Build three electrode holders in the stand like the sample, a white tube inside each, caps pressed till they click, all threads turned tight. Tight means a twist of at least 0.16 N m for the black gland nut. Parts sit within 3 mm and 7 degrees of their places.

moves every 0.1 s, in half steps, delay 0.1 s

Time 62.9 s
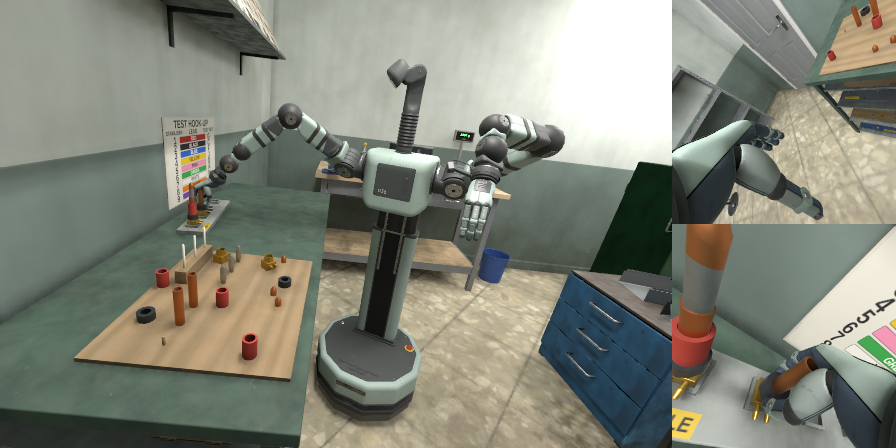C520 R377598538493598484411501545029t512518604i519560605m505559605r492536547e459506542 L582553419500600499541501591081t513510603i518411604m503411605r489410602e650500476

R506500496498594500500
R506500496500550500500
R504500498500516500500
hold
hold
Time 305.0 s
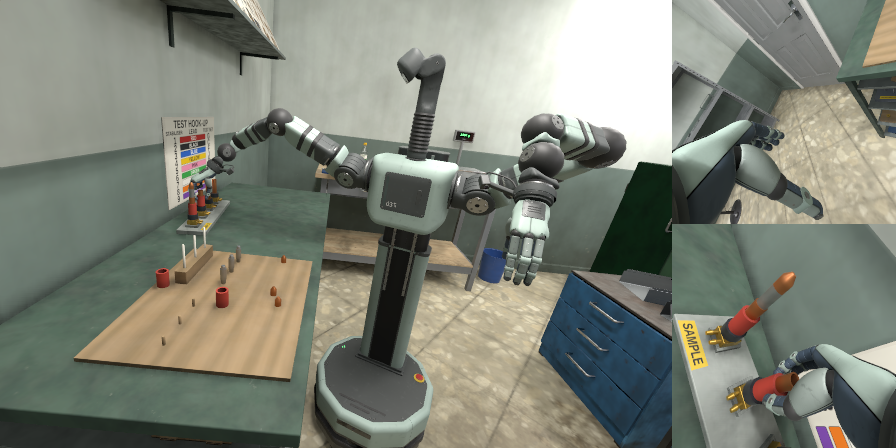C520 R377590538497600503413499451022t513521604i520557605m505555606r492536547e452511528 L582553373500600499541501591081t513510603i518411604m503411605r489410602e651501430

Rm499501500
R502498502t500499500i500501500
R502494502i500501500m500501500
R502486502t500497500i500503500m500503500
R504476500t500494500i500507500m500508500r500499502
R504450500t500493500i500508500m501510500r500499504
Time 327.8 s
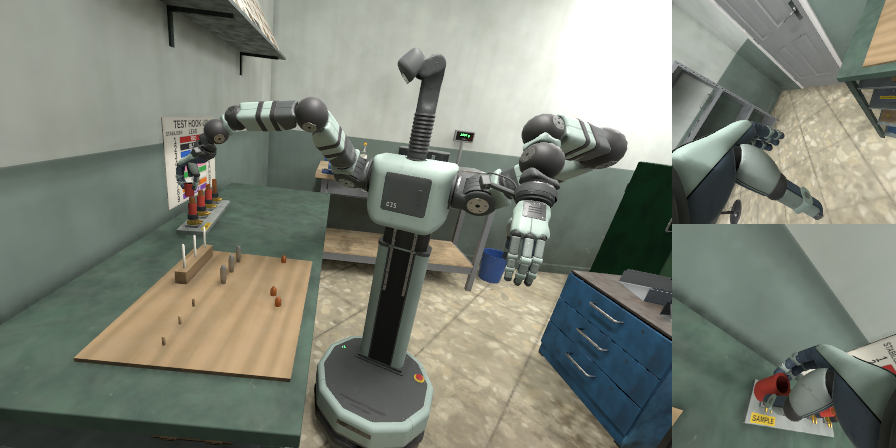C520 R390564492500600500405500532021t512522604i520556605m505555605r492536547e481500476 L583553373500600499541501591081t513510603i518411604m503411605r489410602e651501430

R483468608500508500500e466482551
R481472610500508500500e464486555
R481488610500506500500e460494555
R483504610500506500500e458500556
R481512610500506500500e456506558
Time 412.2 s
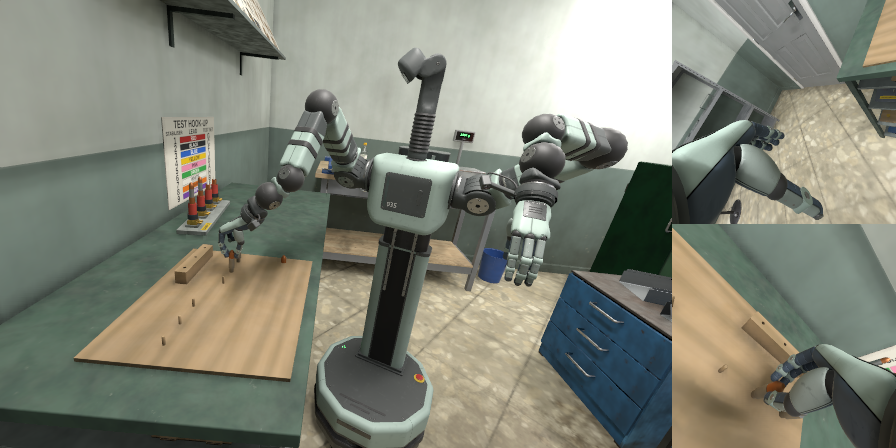C520 R438597442500600500402500518014t512524605i520550605m505551606r492536547e490495474 L583553373499600499541501591081t513510603i518411604m503411605r489410602e651501430

R500472502t500491499i500511500m500510499
R498468502t500491500i500511500m500510500r500499504
R486476505t500491500i500511500m500510500r500499504
R473486508t500494500r500499504
R465496511500500498500
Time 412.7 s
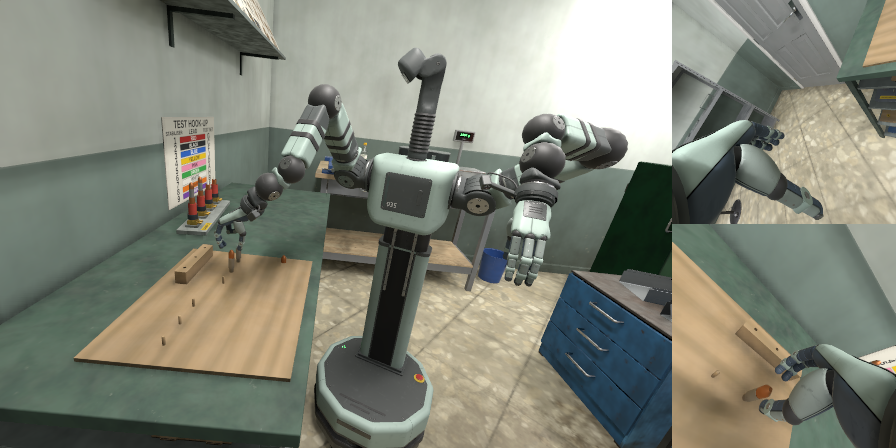C520 R435591443499600500402499518044t512511605i520567605m505567605r492534553e490492477 L583553373499600499541501591081t513510603i518411604m503411605r489410602e651501430

R467502511r500500502
R481504508
R492504505
R500504502
R502506502
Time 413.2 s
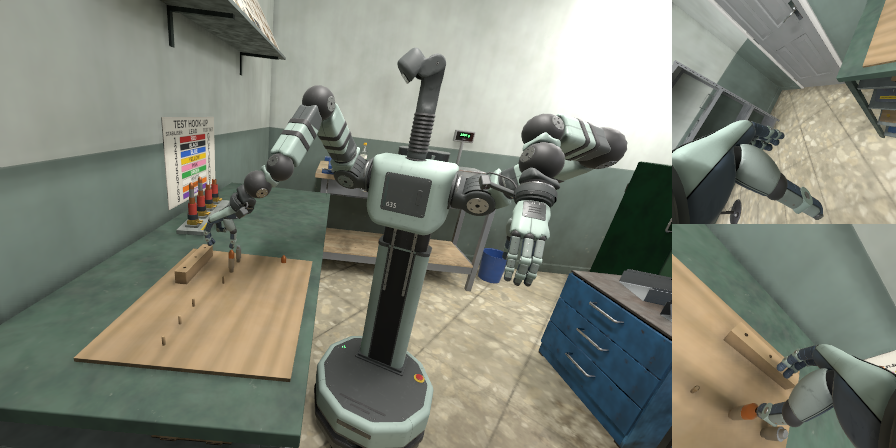C520 R431592444500600500402500518046t512510605i520568605m505569605r492534555e487494478 L583553373500600499541501591081t513510603i518411604m503411605r489410602e651501430

R502510502
R500512502
R500514502
R500518502502500500500t501501500
R500524502
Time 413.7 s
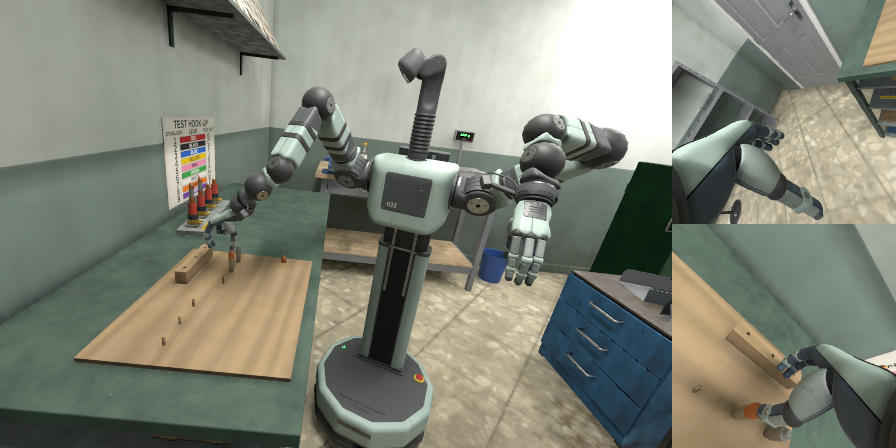C520 R431593444500600500402500518047t512509604i520568605m505569605r492534555e486495477 L583553373499600499541501591081t513510603i518411604m503411605r489410602e651501430

R498526502
R500528504
Rt503502501
R500520504
R500512504t504502501
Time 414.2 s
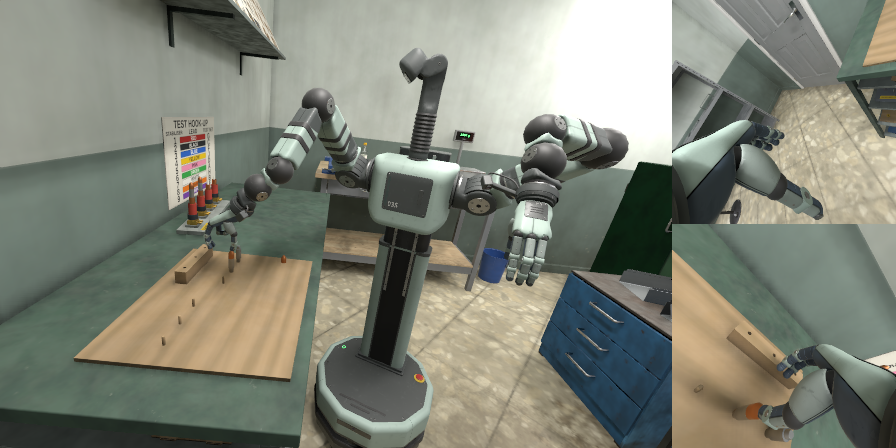C520 R431594444501600500402501518046t511509604i520568605m505569605r492534555e486495477 L583553373499600499541501591081t513510603i518411604m503411605r489410602e650500430

R500500504
R502486504t504502501
R518468501
R534458497t501500501
R538484497t498499500
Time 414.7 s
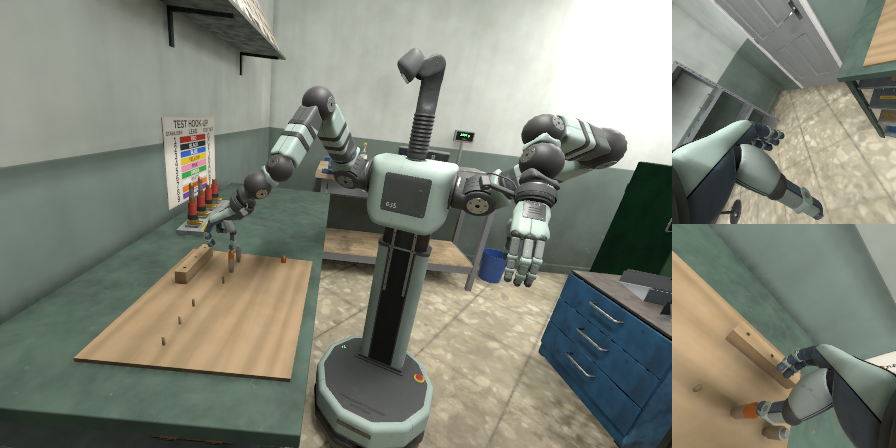C520 R433590443501600501402501518045t515511605i520568605m505569605r492534555e490491479 L582553372500600499541501591081t513510603i518411604m503411605r489410602e651501430

R530520498
R516526499
hold
hold
hold
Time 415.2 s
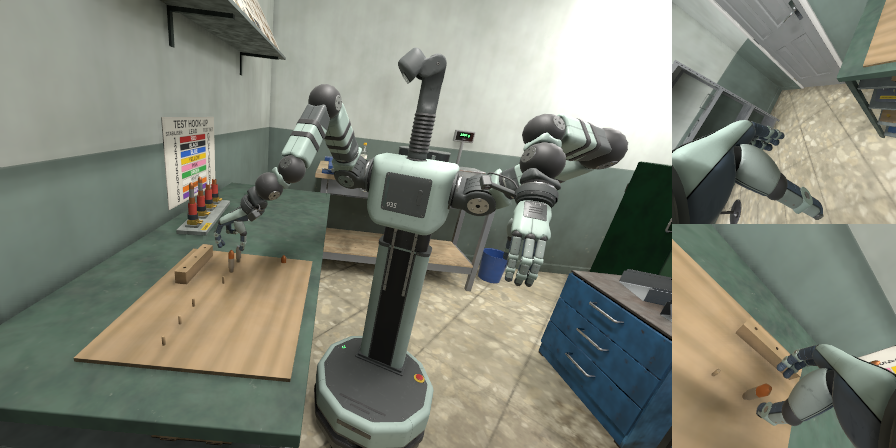C520 R438592443500600501402500518046t513510605i520568605m505569605r492534555e491492477 L582553372500600499541501591081t513510603i518411604m503411605r489410602e651501430

hold
hold
R500508500t500501500i500498500m500498500
R498518500t500505500i500495500m500495500
R498524502
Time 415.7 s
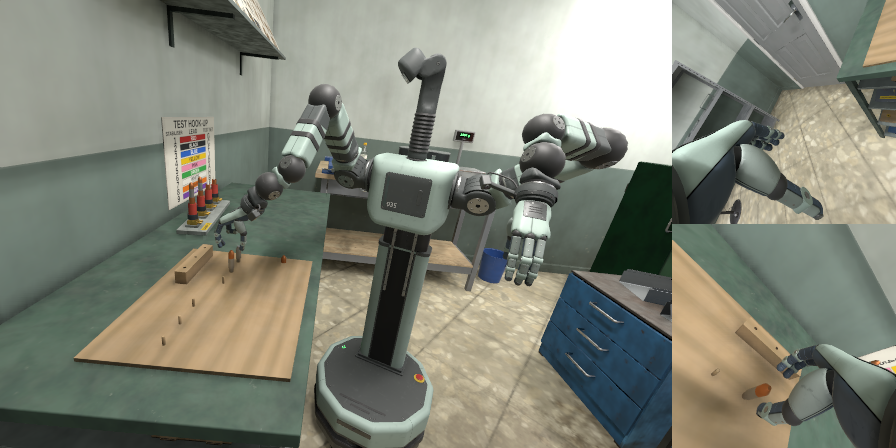C520 R438593443500600501402500518043t513511605i520566605m505567605r492534555e491493476 L583553373499600499541501591081t513510603i518411604m503411605r489410602e651501430

R500526502i500495500m500495500
R502522502t500505500i500495500m500495500
R500516502t500505500i500495500m500495500
R500508502t500505500i500495500m500495500
Rt500505500i500494500m500495500
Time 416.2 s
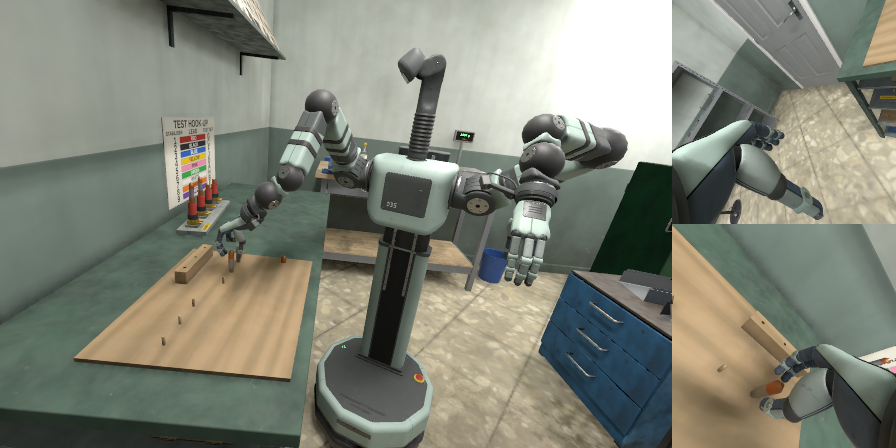C520 R438598443500600501402500518029t513518605i520559605m505560605r492534555e489496474 L583553373499600499541501591081t513510603i518411604m503411605r489410602e651501430

Rt500505500i500494500m500495500
Rt500506500i500494500m500495500
Rt500506500i500494500m500495500
Rt499506500i500494500m500495500
Rt499506500i500494500m500495500
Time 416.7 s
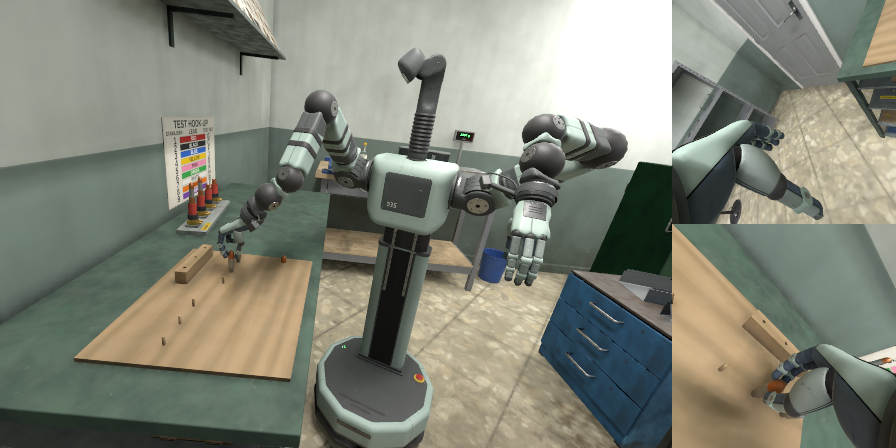C520 R438598443500600501402500518012t513526605i520550606m505551605r492534555e489496474 L583553373499600499541501591081t513510603i518411604m503411605r489410602e651501430

Rt500501500i499497500m500495500
Rt501506498i499497499m500498499
Rt501511496i499496498m500497498r500500498
Rt501515495i499495497m500496497
Rt501513496r500500497
